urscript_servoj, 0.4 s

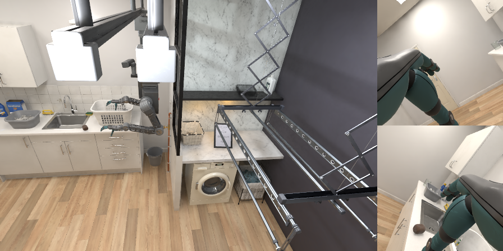R joints -12 27 -7 136 -11 -59 37, 500 -268 1350, 52 -7 -85, 84 -13 52, 96, tips 15 -13 123, 21 106 124, 4 106 125, -13 107 122. L joints -29 -1 -2 131 -3 -24 1, 468 220 1291, 67 0 -74, -74 0 -67, 96, tips 15 12 123, 21 -106 124, 4 -106 125, -13 -107 122. Torso joints 746. Base. Camera -72 2088 2506, -16 -84 -52, -99 14 7
servoj([-0.2040, 0.4665, -0.1303, 2.3713, -0.1968, -1.0288, 0.6480]) # right
rq_move(0) # right
set_thumb([0.015, -0.013, 0.123]) # right
set_index([0.021, 0.106, 0.124]) # right
set_middle([0.004, 0.106, 0.125]) # right
set_ring([-0.013, 0.107, 0.122]) # right
servoj([-0.5068, -0.0210, -0.0329, 2.2924, -0.0590, -0.4105, 0.0242]) # left
rq_move(0) # left
set_thumb([0.015, 0.012, 0.123]) # left
set_index([0.021, -0.106, 0.124]) # left
set_middle([0.004, -0.106, 0.125]) # left
set_ring([-0.013, -0.107, 0.122]) # left
set_torso([0.746])
set_base([0.000, 0.000, 0.0000])

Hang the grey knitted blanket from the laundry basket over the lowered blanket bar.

servoj([-0.2029, 0.4662, -0.1308, 2.3710, -0.1964, -1.0295, 0.6478]) # right
set_thumb([0.015, -0.012, 0.123]) # right
set_ring([-0.013, 0.106, 0.122]) # right
servoj([-0.5059, -0.0211, -0.0327, 2.2920, -0.0592, -0.4103, 0.0241]) # left
set_base([0.000, -0.123, 0.0012])
